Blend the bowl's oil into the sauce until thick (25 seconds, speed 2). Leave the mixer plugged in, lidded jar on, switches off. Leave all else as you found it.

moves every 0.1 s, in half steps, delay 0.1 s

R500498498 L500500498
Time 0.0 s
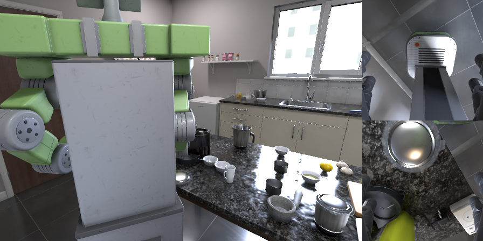C515 R485611504500600500405500468126t518426647i518574647m482574647r482426647e493576432 L409603459500600500595500532126t518574647i518426647m482426647r482574647e399565387

R506486513501492494500
R514470537504478487500
R523448559506464479500
R526430573505456470500
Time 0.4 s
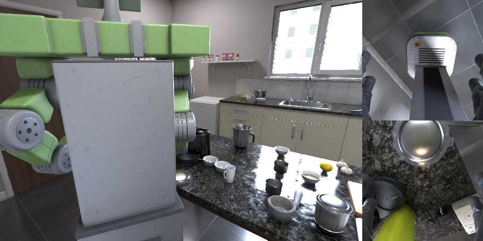C515 R488607509507600502410507458126t518426647i518574647m482574647r482426647e493573436 L409603459500600500595500532126t518574647i518426647m482426647r482574647e399565387

R525416581506452466500
R522408583504452466500
R519402580500452465500e479448576
R517396578498454465500e475452575
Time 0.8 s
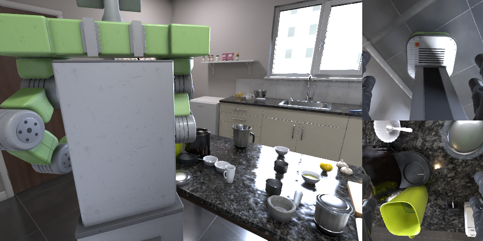C515 R494588527529595510435527429126t518426647i518574647m482574647r482426647e490560450 L409603459500600500595500532126t518574647i518426647m482426647r482574647e399565387

R513394577496458465500
R510394573494460464500
R509390568490460464500e470448568
R507384566488462463500
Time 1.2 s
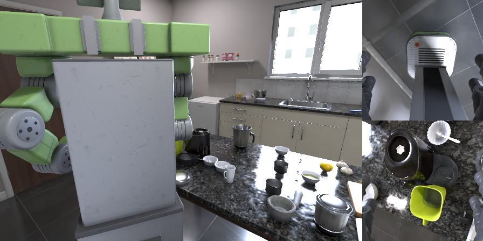C515 R497565544548586517469535412126t518426647i518574647m482574647r482426647e485547465 L409603459500600500595500532126t518574647i518426647m482426647r482574647e399565387

R504384561486464463500
R501382555484466461500 L500498498
R502380549482468460500
R501378545480468462500
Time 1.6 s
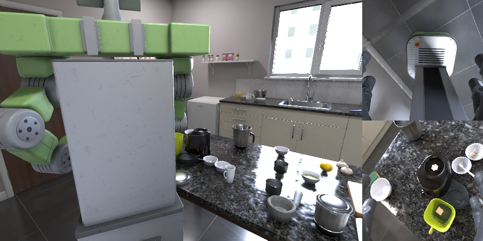C515 R499539558566572521502526404126t518426647i518574647m482574647r482426647e479532478 L409603459500600500595500532126t518574647i518426647m482426647r482574647e399565387

R500376538478472462500e470446548
R497374532478474462500e468454547 Le500502502
R496372526476476461500
R499370518474480461500e472450536
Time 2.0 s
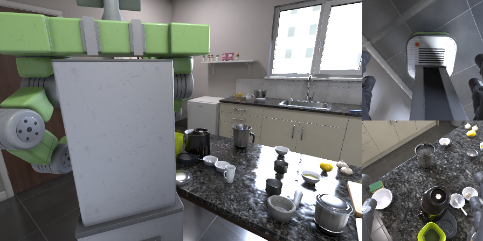C515 R499512566579556524526504404126t518426647i518574647m482574647r482426647e472518488 L409603459500600500595500532126t518574647i518426647m482426647r482574647e399565387

R499372508472482463500
R498376500471486465500
R501388496475488467500e481456519 Le500502502
R501408494480492474500
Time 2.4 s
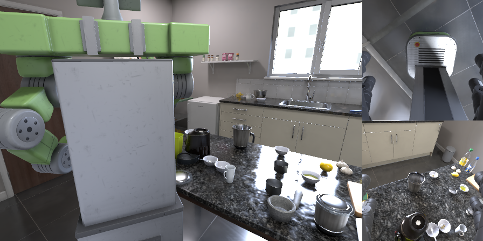C515 R499484568589538523535474410126t518426647i518574647m482574647r482426647e468503493 L409603459500600500595500532126t518574647i518426647m482426647r482574647e399565387

R501442496487494484500e490482510
R501476496
R500496498
hold
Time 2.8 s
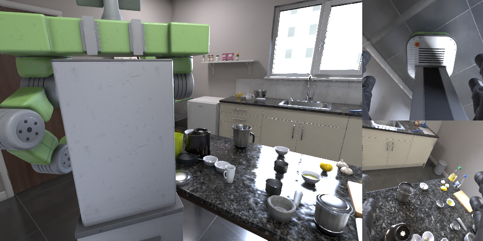C515 R499473568592532523535463414126t518426647i518574647m482574647r482426647e465499495 L409603459500600500595500532126t518574647i518426647m482426647r482574647e399566387

hold
Rt500498499i500502499m500502499r500498499
Rt500490495i500510495m500510495r500490495
Rt500481488i500520489m500520489r500480489
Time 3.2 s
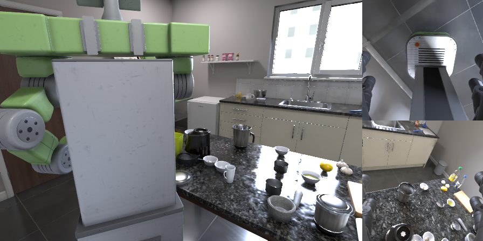C515 R499473568592531524535464414126t518425646i518575646m482575646r482425646e465499495 L409603459500600500595500532126t518574647i518426647m482426647r482574647e399566387

Rt500477483i500525484m500525484r500475484
Rt500482485i500520486m500520486r500480486
hold
hold
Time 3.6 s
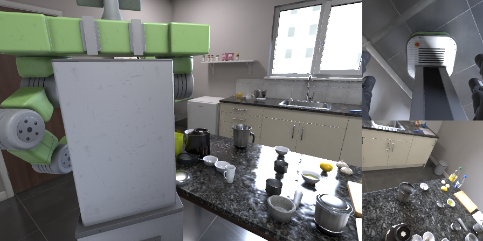C515 R499473568592531524535464414126t518400628i518600630m482600630r482400630e465499495 L409603459500600500595500532126t518574647i518426647m482426647r482574647e399566387

hold
R501504494t500500501
R501534482t500505504i500495503m500495503r500505503
R501570470
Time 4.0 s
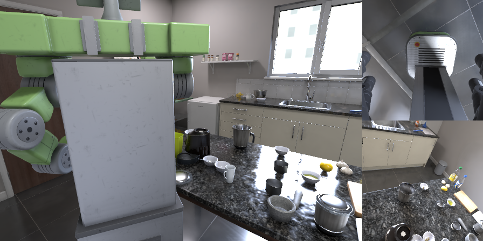C515 R499474567592532524535464413126t518399628i518602629m482602629r482398629e465499495 L409603459500600500595500532126t518574647i518426647m482426647r482574647e399566387

R501598460500500502500i500495503m500495503r500505503
R500614451499500504500t500505504i500495503m500495503r500505503
R499622447499500508500t500504502i500496503m500496503r500504503
R499624445498500510500t500515509i500478512m500478512r500522512
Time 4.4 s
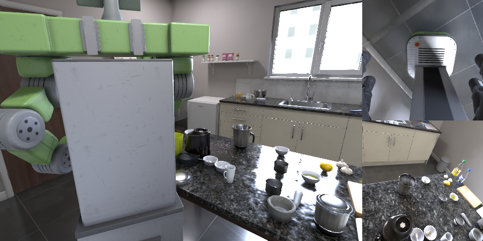C515 R498497559591533525537464414126t518405632i518595633m482595633r482405633e467520489 L409603459500600500595500532126t518574647i518426647m482426647r482574647e399566387

R501622445498502510500t500500501i500499500m500499500r500501500
R501624447498502512500t500514508i500477509m500477509r500523509
R499624447497500516500t500495498i500508495m500508495r500492495
R499624447495500517500t500496498
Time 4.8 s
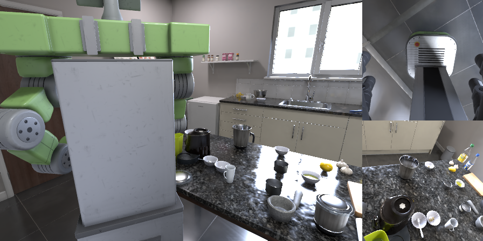C515 R498524548588540526541467415126t518415639i518580641m482580641r482420641e470541476 L409603459500600500595500532126t518574647i518426647m482426647r482574647e399566387

R501624445495502517500t500492495
R501624445497502520500
R501622445496502524500
R501622447496502526500
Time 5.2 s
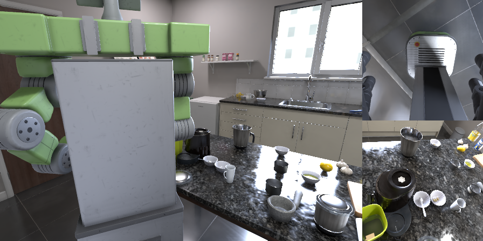C515 R498551536581553526546471416126t518409635i518591635m482591635r482409635e476555462 L409603459500600500595500532126t518574647i518426647m482426647r482574647e399566387

R501622447495502528500
R501622445495504530500e534542441
R503618444495506532500e537530439
R503618444494506534500e535530437
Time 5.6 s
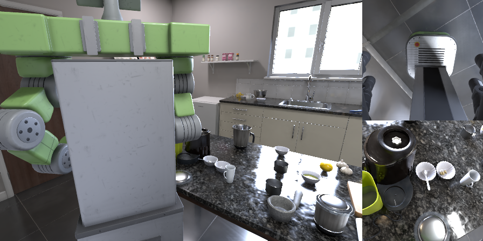C515 R497579525569569523549479416126t518408634i518592635m482592635r482408635e484567449 L409603459500600500595500532126t518574647i518426647m482426647r482574647e399566387

R501616443494508537500
R501616443491510541500
R504616442490512545500
R504614442490516547500
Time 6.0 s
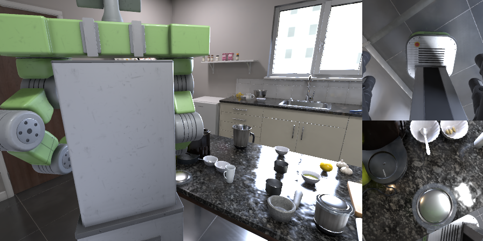C515 R497605512547587515549489413126t518408634i518592635m482592635r482408635e491576436 L409603459500600500595500532126t518574647i518426647m482426647r482574647e399566387

R502606441489518551500
R502598441489520553500
R502578450488518547500
R500554462490514535500
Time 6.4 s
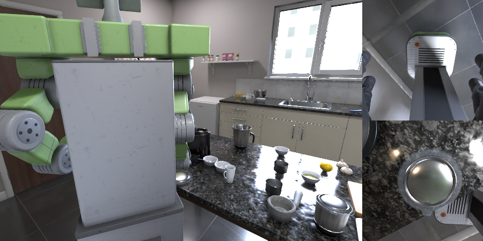C515 R497628499513599504538499407126t518408634i518592635m482592635r482408635e494586424 L409603459500600500595500532126t518574647i518426647m482426647r482574647e399566387

R499528480495508519500
hold
hold
hold
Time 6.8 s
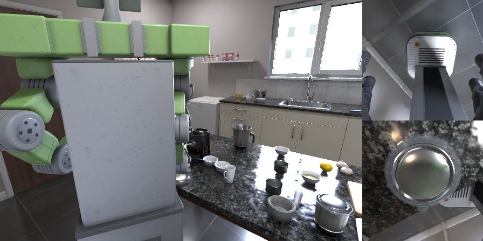C515 R497634496500600500533500406126t518408634i518592635m482592635r482408635e493588420 L409603459500600500595500532126t518574647i518426647m482426647r482574647e399566387

R498532498500500500500
R497562495
R496564497
R496552499
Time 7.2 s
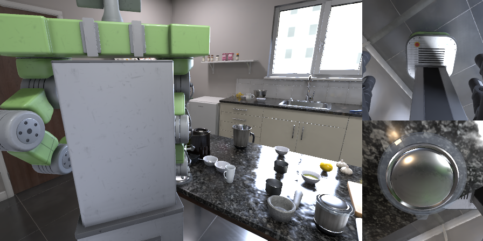C515 R496642495500600500533500406126t518408634i518592635m482592635r482408635e493590419 L409603459500600500595500532126t518574647i518426647m482426647r482574647e399566387

R498546498
R498540498
R498522498
R500506498
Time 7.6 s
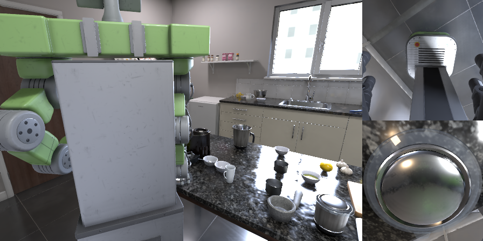C515 R496652495500600500533500406126t518408634i518592635m482592635r482408635e493592418 L409603459500600500595500532126t518574647i518426647m482426647r482574647e399566387

hold
Rt500502502i500496503m500496503r500504503
R500498500t500504503i500494504m500494504r500506504
Rt500504503i500494504m500494504r500506504
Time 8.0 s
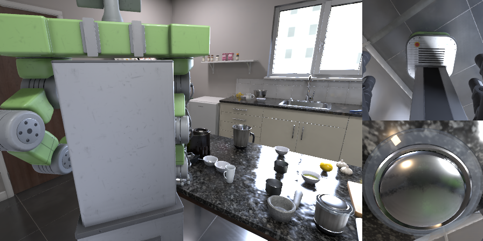C515 R496652495500600500533500406126t518410636i518589637m482589637r482411637e493592418 L409603459500600500595500532126t518574647i518426647m482426647r482574647e399566387

Rt500504504i500495504m500495504r500505504
Rt500503503i500495503m500495503r500505503
Rt500504503i500495503m500495503r500505503
Rt500506503i500494503m500494503r500506503
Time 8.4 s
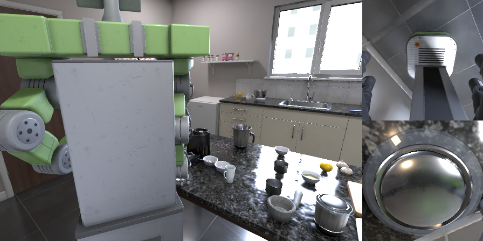C515 R496652495500600500533500406126t518414640i518584641m482584641r482416641e493592418 L409603459500600500595500532126t518574647i518426647m482426647r482574647e399566387

Rt500506504i500496503m500496503r500504503
hold
Rt500503502i500502499m500502499r500499499
Rt500505503
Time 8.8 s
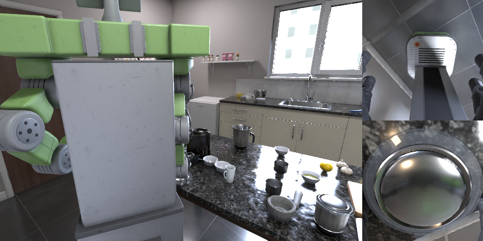C515 R496652495500600500533500406126t518419643i518582643m482582643r482419643e493592418 L409603459500600500595500532126t518574647i518426647m482426647r482574647e399566387

Rt500501500i500498501m500498501r500502501
Rt500510503i500482507m500482507r500517507
Rt500520506i500466510m500466510r500533510
Rt500529507i500455509m500455509r500545509
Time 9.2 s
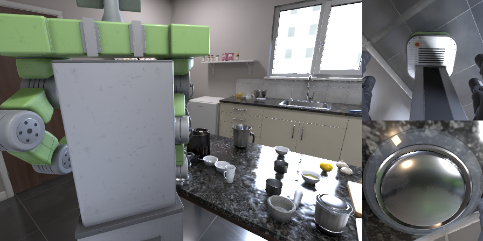C515 R496652495500600501533500406126t518421644i518580643m482580643r482420643e493592418 L409603459500600500595500532126t518574647i518426647m482426647r482574647e399566387

hold
hold
R500468512 L480498523504484501500t500494500i500506500m500506500r500494500
R501430529t499528507 L455494547510466502500t500491500i500508500m500508500r500492500
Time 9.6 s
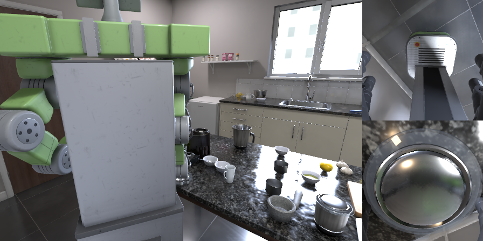C515 R496651495500600500533500406126t519422644i518579643m482579643r482421644e493592418 L408603460500600500594500533126t518574647i518426647m482426647r482574647e399566387

R501398545504498501500 L430490565512452502500t500489503i500517504m500517504r500483504
R501384555510496500500 L411490572513446504500t500501500i500500499m500500499r500500499
R501382563519492497500 L397486570515446505500t500500499i500501499m500501499r500499499
R500386569527488496500 L386482560515450507500i500498498m500498498r500502498e489502555
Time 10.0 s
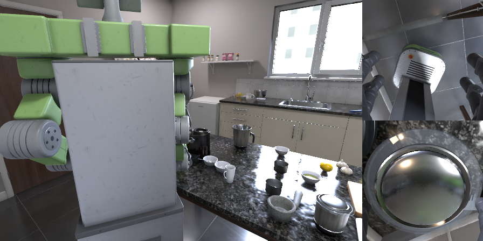C515 R496629506501600506535506407126t519422644i518579643m482579643r482421644e494588427 L392601475497600509576497565113t518566648i518437648m482437648r482563648e400569397

R501390575527488498500e500484557 L380480549513454508500t500497499
R502394582525490498500 L376480536513458508500t500485502i500523502m500523502r500477502
R503400588521492497500 L374482525511464508500t500499500i500500499m500500499r500500499
R503402592518494499500 L369480516509468510500i500496499m500496499r500504499
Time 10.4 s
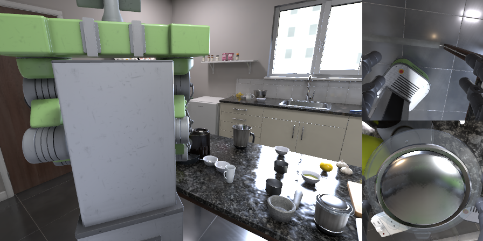C515 R497605524501597525543522413126t519422644i518579643m482579643r482421644e494584440 L365597485489598515551493586097t518558648i518446648m482446648r482555648e396570410

R502408594514496500500 L369480504507472509500
R503414592510496500500 L369478492507474507500
R502428582 L371478482505478507500
R503448563504498499500 L373478472505484507500
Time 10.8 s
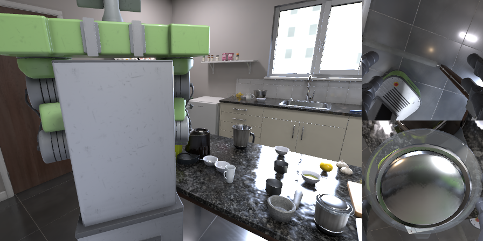C515 R497585547501594533546529416126t519422644i518579643m482579643r482421644e495571465 L333592486480597516531491595112t518564647i518436647m482436647r482564647e384568420

R503472533 L375478462503488507500
R501490508 L376478455503488505500
Rt499529507i500458508m500458508r500543508 L381478447503492505500
L388480442501494504500
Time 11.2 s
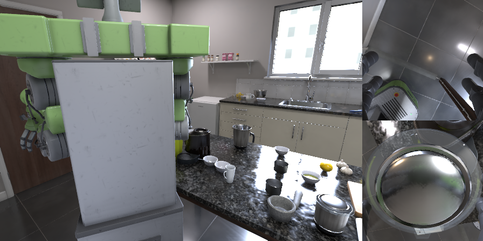C515 R497581552501594534547530417126t519422644i518579643m482579643r482421644e495568469 L309588479477596516523489597112t518564647i518436647m482436647r482564646e375565422

L408482446
L430486456500498502500
L464492476
L489496492
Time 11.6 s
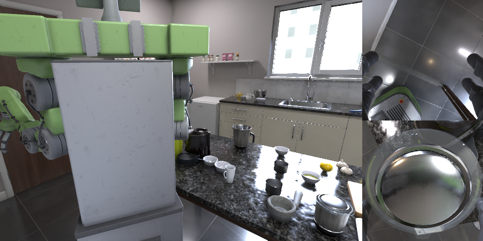C515 R497581552501594534547530417126t519422644i518579643m482579643r482421644e495569469 L290585469476596516521489597112t518564647i518436647m482436647r482564646e363561421

hold
hold
hold
hold
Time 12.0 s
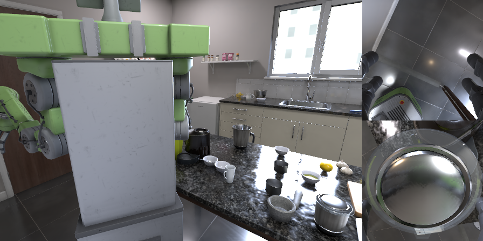C515 R497581552501594534547530417126t519422644i518579643m482579643r482421644e495569469 L290585469475596516521489597112t518564647i518436647m482436647r482564646e363561421

R501498496t499530507i500459508m500459508r500542508 L503498496
R503498496
R503498496
hold
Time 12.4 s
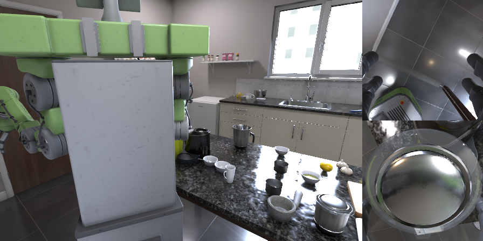C515 R497581552501594534547530417126t519422644i518579643m482579643r482421644e495569469 L290585468475596516521489597112t518564647i518436647m482436647r482564646e363561421

L502498498
hold
B502502497
B507508487
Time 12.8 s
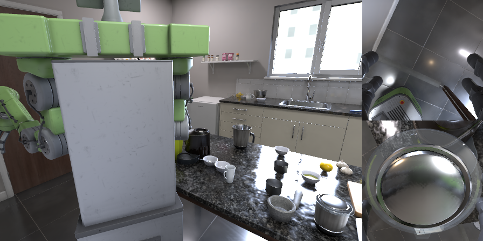C515 R497581552501594534547530417126t519422644i518579643m482579643r482421644e495569469 L290585469475596516521489597112t518564647i518436647m482436647r482564646e363561421

B514517473
B522526459
B528534448
B534539439
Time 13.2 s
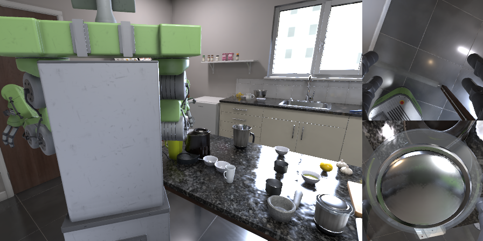C515 R503581551504594534539530413126t519422644i518579643m482579643r482421644e493569469 L289584488477595518530489595112t518564647i518436647m482436647r482564646e357561431

Rt499531507 B538543432
B540544429
B540544428
B538543430
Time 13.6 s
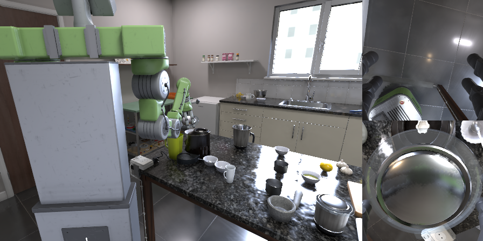C515 R510581548512594532520530407126t518422644i518579643m482579643r482421644e485569470 L288585532482596522549489586112t518564647i518436647m482436647r482564646e344561460

B535540435
L503494494502500500500 B531535443
B526531454
B520526467
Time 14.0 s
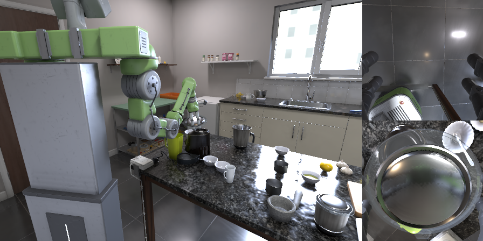C515 R523580540516594531501531405126t518423644i518579643m482579643r482422644e479569471 L300581566485595527565489575112t518564647i518436647m482436647r482564646e339561490

B512516479
L473530526 B505506492
B499501497
B495500495
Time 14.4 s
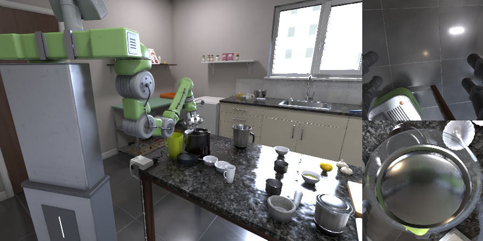C515 R517581546520594528497529404126t518423644i518579643m482579643r482422644e473568476 L298586583488596526569489572112t518564647i518436647m482436647r482564646e335561506

B496504484
Rt499532507i501460508m501460508r501541508 B498510476
B500517471
B502523467
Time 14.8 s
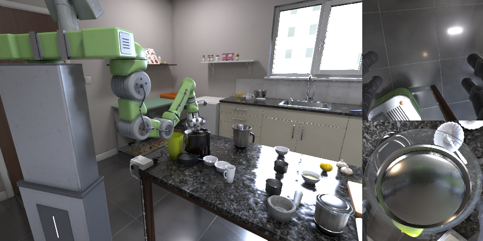C515 R522581536520594528492530405126t518423644i518579643m482579643r482422644e472569473 L304583584488595528572489568112t518564647i518436647m482436647r482564646e335561506

B504530463
B505536459
L504490487 B506542453
B506548443
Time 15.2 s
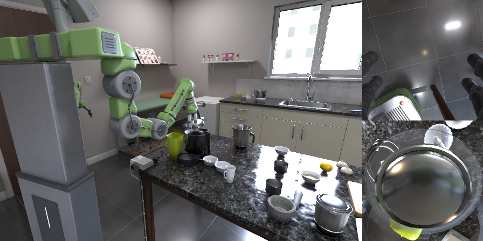C515 R522582531523594525482529406126t518423644i518579643m482579643r482422644e466569467 L310586602491596528579490560112t518564647i518436647m482436647r482564646e333561514

B503551438
B501552437
B503553436
B506553433
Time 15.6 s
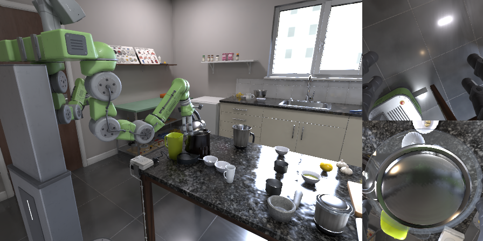C515 R512578508529593522465532412126t518423645i518579643m482579643r482422644e449569461 L317583618499595531589487544112t518564647i518436646m482436646r482564646e329561531

B510553430
B512555426
B512558423
Rt499533507i501460508m501460508 B509560421
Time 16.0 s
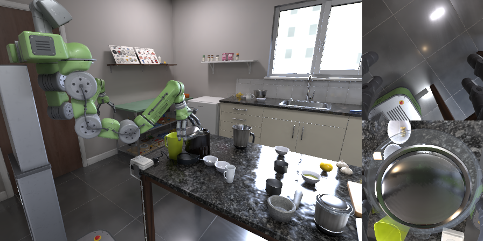C515 R510583495530594513446529421126t518423645i518579643m482579643r482422644e435569460 L345586645503596529597490524112t518564647i518436646m482436646r482564646e331561555

B508564419
B511570411
B510571411
B503573411
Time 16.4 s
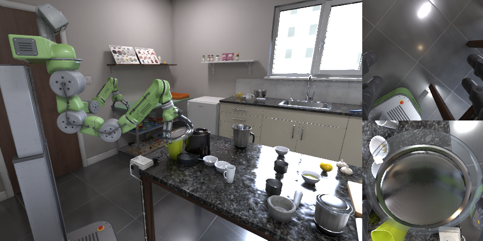C515 R493577477536593507430532436126t518423645i518579643m482579643r482422644e416569460 L367583662513595528599487500112t518564647i518436646m482436646r482564646e338562575

B500573409
B505569414
B514563412
B513563416
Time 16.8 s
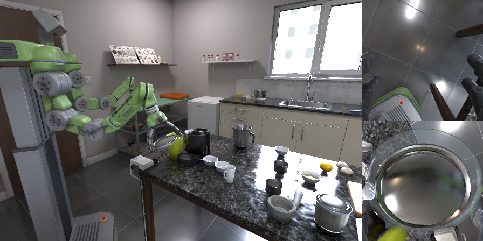C515 R479583463533594497414529458126t518423645i518579643m482579643r482422644e397569468 L408586674516596523596490473112t518564647i518436646m482436646r482564646e352561602

B510563417
B508563419
B507561421
B507559424
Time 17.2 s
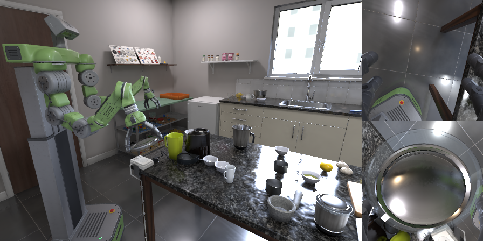C515 R451580452533594488406531483126t518423645i518579643m482579643r482422644e375569483 L441584676524595518584488448112t518564647i518436646m482436646r482564646e374561623

B508559426
B508557429
Rt499534507i501461509m501461509r501540508 B507554432
B505551435
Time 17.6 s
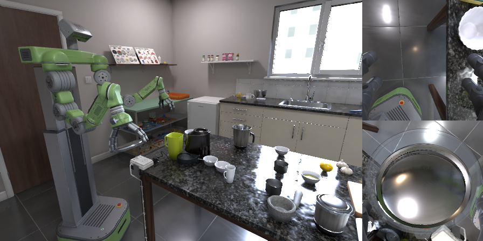C515 R437581451529594481404529502126t518423645i518579643m482579643r482422644e367569493 L471586672526596513573489432112t518564647i518436646m482436646r482564646e390561632

B504547439
B504543444
B504540448
B504537452
